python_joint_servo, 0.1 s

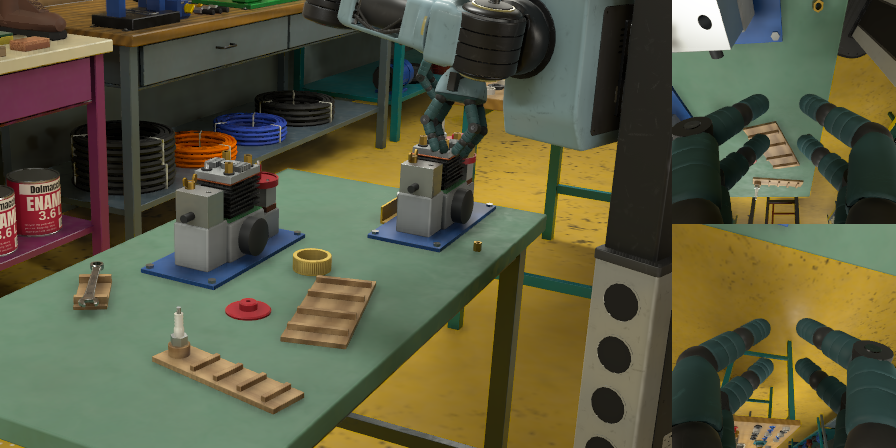R joints 96 43 -97 92 78 -92 16, 548 -248 219, 16 -25 -96, 84 54 0, 19, tips 19 -18 131, 19 17 131, -19 17 131, -19 -17 131. L joints 98 12 -99 115 -79 95 -63, 295 25 194, -7 28 -96, -97 -26 -1, 22, tips 19 19 131, 19 -19 131, -19 -20 131, -19 19 131. Torso joints 716. Base. Camera -837 1414 648, 67 -67 -32, -69 -72 3
right.servo_j([1.673, 0.750, -1.685, 1.610, 1.354, -1.611, 0.288])
right.gripper.move(0.019)
right.move_thumb(0.019, -0.018, 0.131)
right.move_index(0.019, 0.017, 0.131)
right.move_middle(-0.019, 0.017, 0.131)
right.move_ring(-0.019, -0.017, 0.131)
left.servo_j([1.712, 0.201, -1.733, 2.002, -1.376, 1.655, -1.100])
left.gripper.move(0.022)
left.move_thumb(0.019, 0.019, 0.131)
left.move_index(0.019, -0.019, 0.131)
left.move_middle(-0.019, -0.020, 0.131)
left.move_ring(-0.019, 0.019, 0.131)
torso.move(0.716)
base.move(0.000, 0.000, 0.000)

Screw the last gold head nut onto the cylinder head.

right.gripper.move(0.018)
left.servo_j([1.585, 0.042, -1.844, 1.901, -1.470, 1.543, -0.940])
